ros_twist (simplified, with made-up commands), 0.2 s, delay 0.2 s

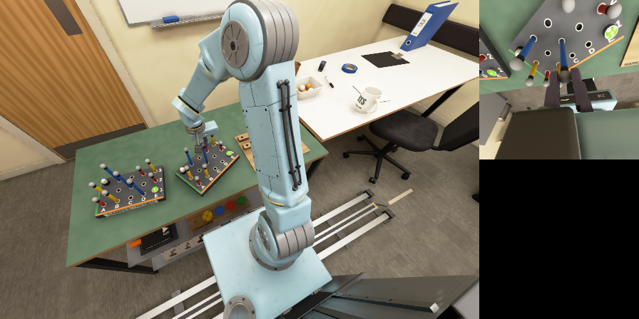R 481 101 164, 1 0 -100, 1 -100 0, 17. Camera 6 154 698, 52 -25 -81, -43 -90 0

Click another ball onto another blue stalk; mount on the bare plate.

twist: {linear: {x: 0.000, y: 0.000, z: 0.000}, angular: {x: 0.00, y: 0.00, z: 0.00}}
gripper: {position: 0.000}
